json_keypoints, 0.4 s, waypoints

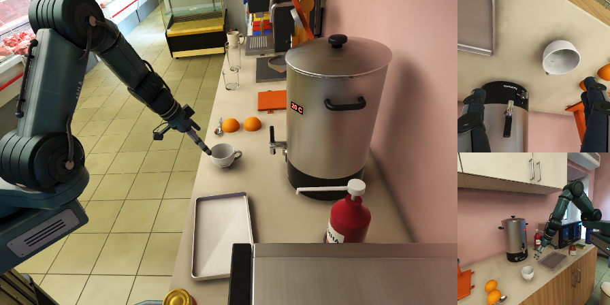R 508 3 180, 43 -14 -89, 31 95 0, 106, tips 0 -63 122, 10 62 123, -10 62 123. Camera 178 -612 672, 44 64 -63, 76 -64 -13
{"arm": {"points": [456.6, 20.5, 286.7, 488.8, -56.7, 180.0, 527.9, 63.0, 179.6], "thumb": [0.0, -63.4, 122.3], "index": [9.7, 62.4, 123.3], "middle": [-9.7, 62.4, 123.3]}}

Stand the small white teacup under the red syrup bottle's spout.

{"arm": {"points": [492.6, 85.7, 213.1, 529.6, 2.6, 112.7, 576.5, 119.4, 112.2], "thumb": [0.0, -62.4, 122.3], "index": [9.7, 61.4, 123.3], "middle": [-9.7, 61.4, 123.3]}}
